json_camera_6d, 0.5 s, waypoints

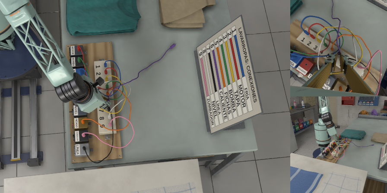R -173 23 1697, 25 16 95, 52 81 -27, 11. Base. Camera 1686, 4 -34 -94
{"arm": {"position": [-0.173, 0.023, 1.697], "rotation": [0.817, -0.564, -0.123, 0.519, 0.810, -0.273], "gripper": 0.011}, "base": [0.000, 0.000, 0.000]}

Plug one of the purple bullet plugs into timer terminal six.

{"arm": {"position": [-0.175, 0.019, 1.681], "rotation": [0.818, -0.560, -0.130, 0.514, 0.814, -0.271], "gripper": 0.026}, "base": [0.000, 0.000, 0.000]}
